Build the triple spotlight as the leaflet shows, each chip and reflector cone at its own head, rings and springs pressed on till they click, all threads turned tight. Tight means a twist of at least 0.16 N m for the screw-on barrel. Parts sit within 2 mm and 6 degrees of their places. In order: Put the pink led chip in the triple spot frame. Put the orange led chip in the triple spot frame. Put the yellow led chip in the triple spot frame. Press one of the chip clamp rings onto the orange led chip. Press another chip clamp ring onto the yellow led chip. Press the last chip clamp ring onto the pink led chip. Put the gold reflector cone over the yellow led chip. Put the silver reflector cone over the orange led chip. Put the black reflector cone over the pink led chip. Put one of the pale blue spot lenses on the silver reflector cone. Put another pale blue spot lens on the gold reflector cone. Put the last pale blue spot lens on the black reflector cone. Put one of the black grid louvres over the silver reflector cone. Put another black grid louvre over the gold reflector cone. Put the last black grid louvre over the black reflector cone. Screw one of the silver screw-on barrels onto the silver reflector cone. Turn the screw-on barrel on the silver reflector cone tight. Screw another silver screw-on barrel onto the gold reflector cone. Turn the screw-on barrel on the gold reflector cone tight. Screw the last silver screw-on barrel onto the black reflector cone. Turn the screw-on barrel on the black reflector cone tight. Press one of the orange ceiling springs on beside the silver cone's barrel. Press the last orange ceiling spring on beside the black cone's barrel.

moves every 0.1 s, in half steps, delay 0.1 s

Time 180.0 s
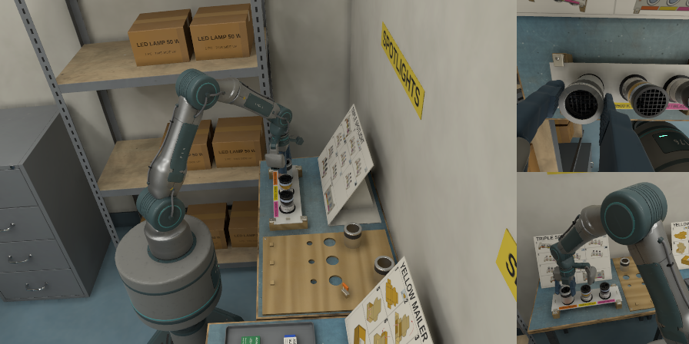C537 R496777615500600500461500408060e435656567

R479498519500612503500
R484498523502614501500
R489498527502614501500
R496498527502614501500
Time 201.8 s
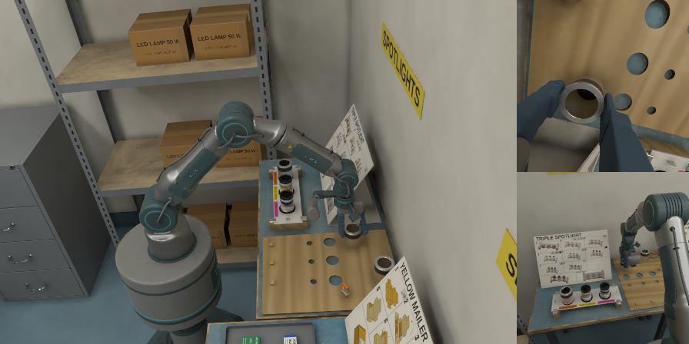C537 R544787531500600500400500502060e464670533

hold
R498476499500498500500
R497450500500494500500
R496420505500482500500
R490406510500470500500
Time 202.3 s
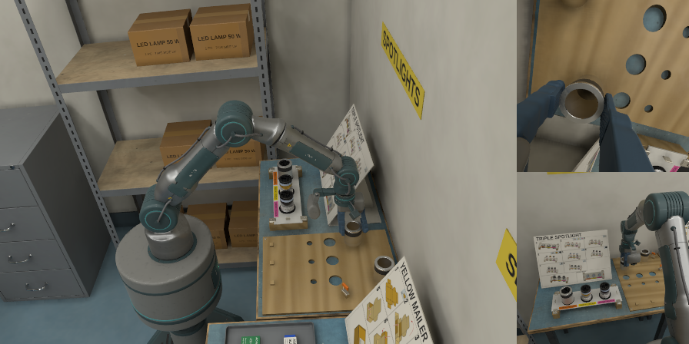C537 R544782531500600500400500500060e463668533

R481400521500458500500
R469404532500448500500
R453424549500440500500
R440448565502436501500
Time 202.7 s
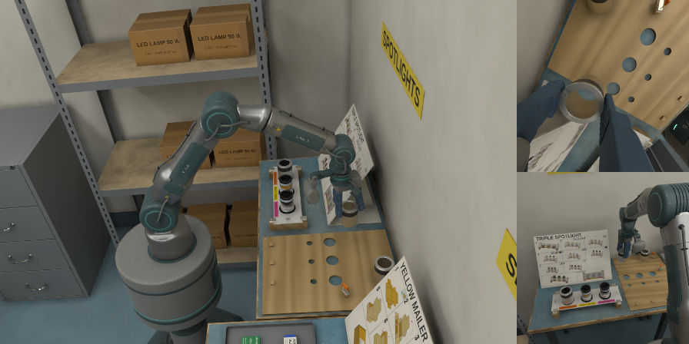C537 R540763535500600500404500471060e453660535

R430474575502434501500
R426488579502432501500
R426496582502430501500
R430498585502430501500
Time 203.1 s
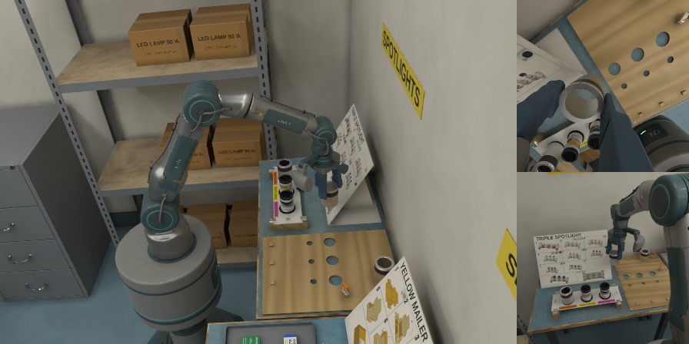C537 R527756550500600500428500430060e441653540

R432498584502432501500
R436498587503436500500
R437498588503440500500
R440498588502446501500
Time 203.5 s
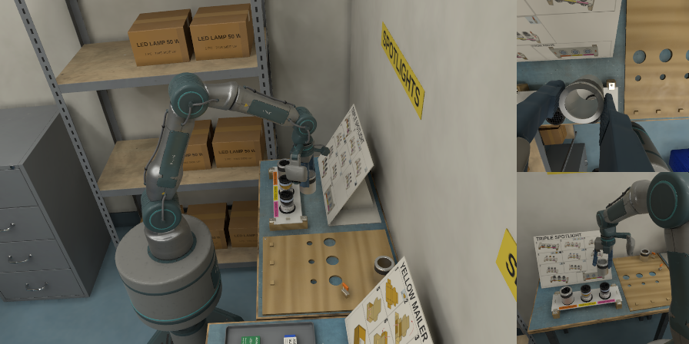C537 R513757568500600500470500405060e432649545

R445500584502454501500
R451502576503464500500
R462506557503478500500
R476508537502488501500
